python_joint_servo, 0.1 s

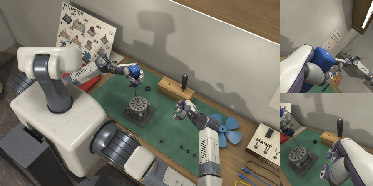R joints 13 62 -25 112 99 -47 12, 455 -196 983, -24 66 -71, 94 35 0, 4, tips 17 33 106, 18 61 108, 6 43 74, -10 40 66, -22 39 59. L joints 17 27 -26 102 115 -50 4, 459 6 1063, -43 -90 -7, -88 44 -20, 0, tips 18 -32 125, 18 -49 117, 4 -35 111, -10 -40 113, -27 -53 108. Torso joints 766. Base. Camera -198 -523 2085, 47 38 -80, 60 -80 -2
right.servo_j([0.233, 1.090, -0.439, 1.962, 1.724, -0.817, 0.205])
right.gripper.move(0.004)
right.move_thumb(0.017, 0.033, 0.106)
right.move_index(0.018, 0.061, 0.108)
right.move_middle(0.006, 0.043, 0.074)
right.move_ring(-0.010, 0.040, 0.066)
right.move_little(-0.022, 0.039, 0.059)
left.servo_j([0.290, 0.472, -0.452, 1.785, 2.013, -0.878, 0.062])
left.gripper.move(0.000)
left.move_thumb(0.018, -0.032, 0.125)
left.move_index(0.018, -0.049, 0.117)
left.move_middle(0.004, -0.035, 0.111)
left.move_ring(-0.010, -0.040, 0.113)
left.move_little(-0.027, -0.053, 0.108)
torso.move(0.766)
base.move(0.000, 0.000, 0.000)

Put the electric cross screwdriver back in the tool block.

right.servo_j([0.232, 1.090, -0.438, 1.961, 1.725, -0.816, 0.203])
right.gripper.move(0.005)
right.move_index(0.018, 0.061, 0.107)
right.move_ring(-0.010, 0.040, 0.065)
right.move_little(-0.021, 0.039, 0.059)
left.servo_j([0.352, 0.494, -0.471, 1.853, 1.953, -0.794, 0.204])
left.move_thumb(0.017, -0.054, 0.119)
left.move_index(0.020, -0.039, 0.113)
left.move_middle(0.003, -0.027, 0.103)
left.move_ring(-0.010, -0.034, 0.109)
left.move_little(-0.023, -0.046, 0.105)
